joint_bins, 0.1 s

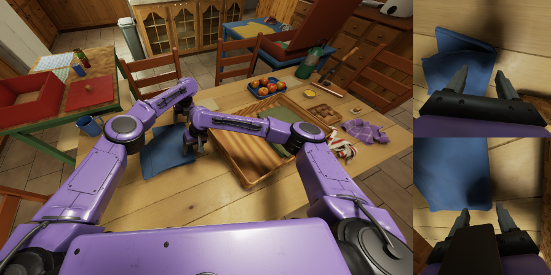R joints 75 20 94 94 -68 -92 84, 449 45 80, -7 25 -97, 27 -93 -26, 62. L joints 87 -3 72 31 -51 -109 -94, 635 100 80, -7 25 -97, 27 -93 -26, 62. Torso joints 707. Base. Camera 121 -4 652, 57 -4 -82, -6 -100 0

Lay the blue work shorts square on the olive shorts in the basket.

123 126 129 125 124 129 126 168 127 131 126 136 123 134 130 169 129 128 128 128
